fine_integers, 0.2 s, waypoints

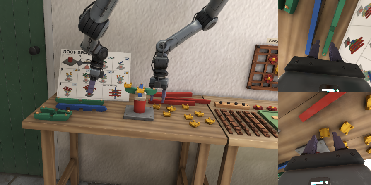R 311 -80 57, 0 0 -100, -76 -65 0, 53. L 489 240 95, 9 20 -98, 91 -42 0, 34. Base. Camera -670 707 508, 79 -53 -32, -54 -84 7
31067,-8027,5650,28564,-13059,-16,5254,48935,24005,9525,-25315,-16199,-2790,3449,0,0,0

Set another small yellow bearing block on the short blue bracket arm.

31064,-8059,5654,28558,-13059,-29,5254,51058,24423,8116,-26066,-14816,-3389,3449,4,7,1
